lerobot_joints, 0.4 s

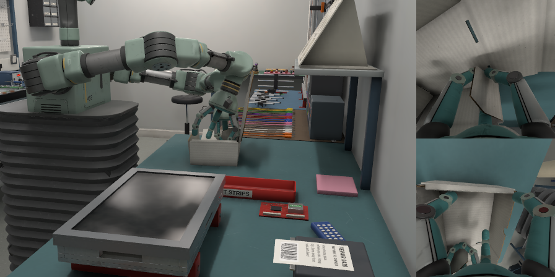R joints 105 3 -115 60 -101 123 24, 516 -63 82, -32 -22 -92, -92 30 25, 108, tips 0 -64 146, 53 30 147, -53 31 147. L joints 76 25 -72 92 -144 117 127, 546 96 16, 9 -9 -99, -23 97 -11, 0, tips 0 6 144, 4 -8 145, -7 -6 146. Torso joints 266. Base. Camera 754 -1368 404, -18 95 -24, 98 19 1
{"right_j1.pos": 104.5, "right_j2.pos": 2.8, "right_j3.pos": -115.3, "right_j4.pos": 60.2, "right_j5.pos": -100.7, "right_j6.pos": 122.6, "right_j7.pos": 24.5, "right_grip.pos": 76, "right_thumb_x.pos": 0.0, "right_thumb_y.pos": -63.8, "right_thumb_z.pos": 146.2, "right_index_x.pos": 52.8, "right_index_y.pos": 30.5, "right_index_z.pos": 146.6, "right_middle_x.pos": -53.0, "right_middle_y.pos": 30.6, "right_middle_z.pos": 146.8, "left_j1.pos": 76.3, "left_j2.pos": 25.5, "left_j3.pos": -71.9, "left_j4.pos": 92.1, "left_j5.pos": -143.8, "left_j6.pos": 117.1, "left_j7.pos": 127.3, "left_grip.pos": 0, "left_thumb_x.pos": 0.0, "left_thumb_y.pos": 5.9, "left_thumb_z.pos": 144.3, "left_index_x.pos": 3.6, "left_index_y.pos": -8.0, "left_index_z.pos": 145.4, "left_middle_x.pos": -6.8, "left_middle_y.pos": -6.4, "left_middle_z.pos": 146.0, "t1.pos": 265.8, "forward.pos": 0.0, "left.pos": 0.0, "turn_left.pos": 0.0}

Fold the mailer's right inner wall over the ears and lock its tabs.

{"right_j1.pos": 103.7, "right_j2.pos": 2.0, "right_j3.pos": -116.3, "right_j4.pos": 59.2, "right_j5.pos": -101.1, "right_j6.pos": 122.7, "right_j7.pos": 24.5, "right_grip.pos": 76, "right_thumb_x.pos": 0.0, "right_thumb_y.pos": -62.7, "right_thumb_z.pos": 146.2, "right_index_x.pos": 52.9, "right_index_y.pos": 31.2, "right_index_z.pos": 146.6, "right_middle_x.pos": -53.0, "right_middle_y.pos": 31.1, "right_middle_z.pos": 146.9, "left_j1.pos": 74.5, "left_j2.pos": 25.1, "left_j3.pos": -72.6, "left_j4.pos": 90.7, "left_j5.pos": -144.0, "left_j6.pos": 116.0, "left_j7.pos": 126.9, "left_grip.pos": 0, "left_thumb_x.pos": 0.0, "left_thumb_y.pos": -4.5, "left_thumb_z.pos": 139.4, "left_index_x.pos": -9.1, "left_index_y.pos": 5.2, "left_index_z.pos": 136.1, "left_middle_x.pos": 7.8, "left_middle_y.pos": 4.3, "left_middle_z.pos": 136.3, "t1.pos": 265.1, "forward.pos": 0.0, "left.pos": 0.0, "turn_left.pos": 0.0}
